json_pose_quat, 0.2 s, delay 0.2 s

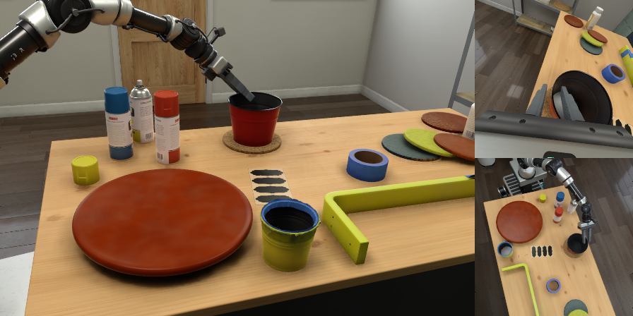R 820 146 125, 69 -17 -70, -8 -98 16, 36. Camera 195 -1002 574, 41 79 -46, 89 -45 4
{"arm": {"position": [0.820, 0.146, 0.125], "rotation": [0.089, 0.922, -0.009, 0.378], "gripper": 0.036}}

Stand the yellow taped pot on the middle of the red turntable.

{"arm": {"position": [0.810, 0.140, 0.189], "rotation": [0.094, 0.920, -0.027, 0.379]}}
